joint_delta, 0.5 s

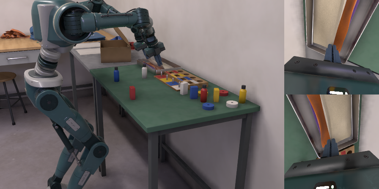R joints 93 8 -114 70 -100 60 -18, 594 -28 835, 36 -2 -93, 93 -6 36, 2. L joints 100 25 -125 79 86 -48 -35, 610 160 837, 37 -1 -93, -93 6 -37, 2. Torso joints 353. Base. Camera -304 -1641 1305, 41 85 -34, 90 -44 -1

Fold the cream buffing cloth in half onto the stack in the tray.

R498513493548485498539502 L491520507542471488532498 T498 B500500500
